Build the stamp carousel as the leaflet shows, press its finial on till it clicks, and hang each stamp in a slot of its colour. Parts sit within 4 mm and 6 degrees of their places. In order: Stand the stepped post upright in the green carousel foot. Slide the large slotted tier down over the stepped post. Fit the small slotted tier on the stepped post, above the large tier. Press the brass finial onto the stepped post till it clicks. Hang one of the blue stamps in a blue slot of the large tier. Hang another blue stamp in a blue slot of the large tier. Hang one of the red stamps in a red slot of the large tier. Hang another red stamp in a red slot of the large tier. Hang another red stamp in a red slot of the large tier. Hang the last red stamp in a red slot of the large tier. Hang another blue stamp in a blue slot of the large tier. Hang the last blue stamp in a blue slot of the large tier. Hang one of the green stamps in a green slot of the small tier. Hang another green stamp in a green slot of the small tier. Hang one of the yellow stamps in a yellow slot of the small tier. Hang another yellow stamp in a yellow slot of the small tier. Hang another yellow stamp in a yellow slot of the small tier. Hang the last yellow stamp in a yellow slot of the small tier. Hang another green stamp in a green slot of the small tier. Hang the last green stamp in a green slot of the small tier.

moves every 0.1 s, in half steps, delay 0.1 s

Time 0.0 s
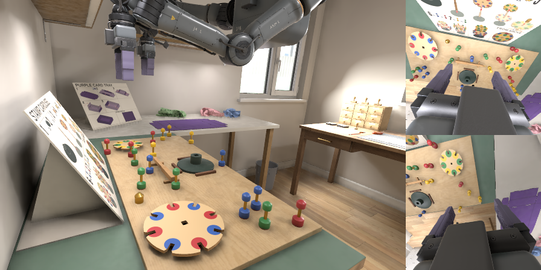C515 R433500517500600500450500587094e445406584 L444504409500600500450500587094e525476437

hold
L499500498
L498500494497502503500
L495502485494504508500
L494504475491506516500
L490500463486510522500
L489498460481514525500
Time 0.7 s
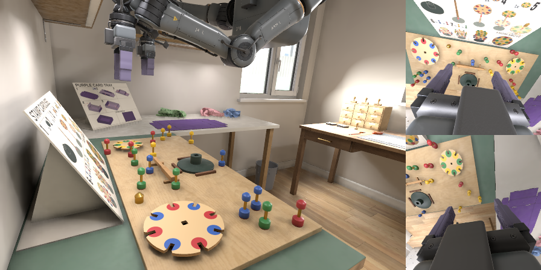C515 R433500517500600500450500587094e445406584 L442505404491599494453501588094e528479436

L489494455478516530500
L489490455475522534500
L490482457470526535500
L492476463468530536500e561532467
L497476472465536535500e566528459
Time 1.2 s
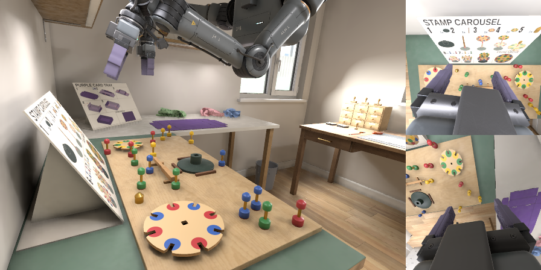C515 R433500517500600500450500587094e445406584 L439501392459588476471512595094e542487429

L500480481466542530500e575524452
L508492493468544523500e578514444
L515506501470542518500e582504437
L523524505474542511500e581496433
L532538508478542505500e579486434
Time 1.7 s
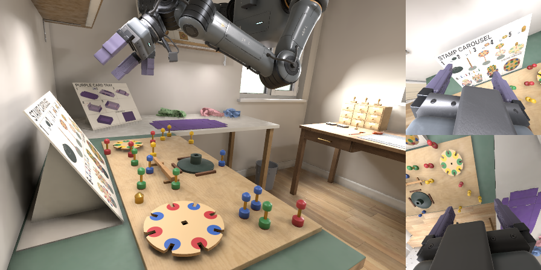C515 R433500517500600500450500587094e445406584 L441499390431567474503538593094e563490413

L542550511483542499500e579476434
L556560515487542494500e577468434
L571570518492542490500e578462438
L585574522496542489500e578454442
L598576522501540485500e575448448
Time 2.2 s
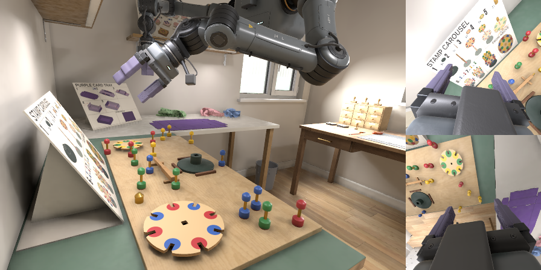C515 R433500517500600500450500587094e445406584 L457515395427568495539548578094e585481396

L610574520504538480500e570444451
L620570519508536478500e566442457
L626564517511532477500e561440463
L627554515513526477500e554440467
L626544513513522477500e550440473
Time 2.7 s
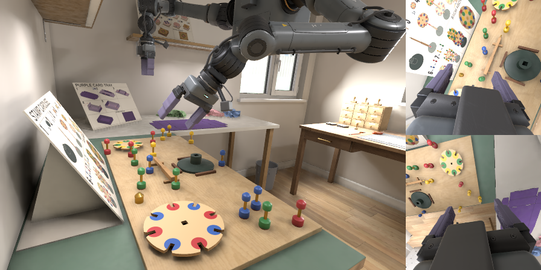C515 R433500517500600500450500587094e445406584 L489534401444580522571533562094e603465385

L623534509513520477500e544444479
L614526506514516478500e537448484
L603518506515512480500e531452485
L590510506513508481500e526458489
L575506504509506484500e519468494
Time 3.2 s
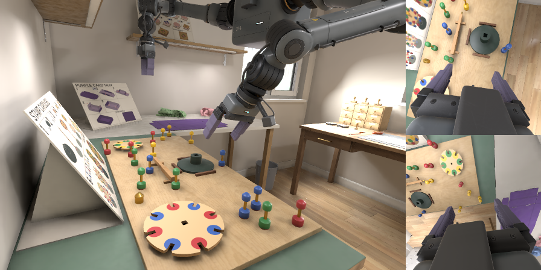C515 R433500517500600500450500587094e445406584 L520541404465585540584510553094e613451381

L558504504509506489500e515472495
L543502503506504492500
L525500500503502495500
hold
L501500502502500499500
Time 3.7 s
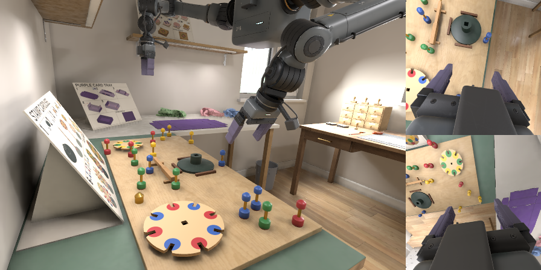C515 R433500517500600500450500587094e445406584 L533542404473585546587500550094e616446380

hold
hold
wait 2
R500502500500498500500
R502504499499494498500
R501504497499490498500
